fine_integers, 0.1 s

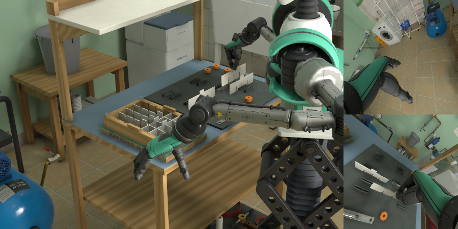R 276 -519 962, 0 0 -100, 82 -58 0, 0, tips 15 38 125, 17 51 125, 7 45 65, -10 42 57, -22 41 52. L 336 449 1069, 0 0 -100, -100 0 0, 96, tips 15 12 123, 21 -106 124, 4 -106 125, -13 -107 122, -28 -104 102. Base. Camera 46 1548 1833, 21 -86 -47, -98 -22 -3
27598,-51857,96150,27884,14462,-42,0,1524,3752,12453,1667,5090,12541,660,4494,6462,-971,4219,5717,-2177,4137,5214,33604,44918,106903,-22206,22197,-45,9600,1509,1201,12308,2106,-10567,12423,400,-10621,12529,-1251,-10689,12154,-2811,-10441,10220,0,0,0

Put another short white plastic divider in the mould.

30619,-47122,96156,27935,14421,-29,47,1682,4692,12164,1769,4684,12332,661,4502,6462,-977,4234,5693,-2148,4139,5212,33620,44924,106897,-22207,22200,-52,9600,1509,1201,12308,2106,-10567,12423,400,-10621,12530,-1251,-10689,12154,-2811,-10441,10220,3,4,1
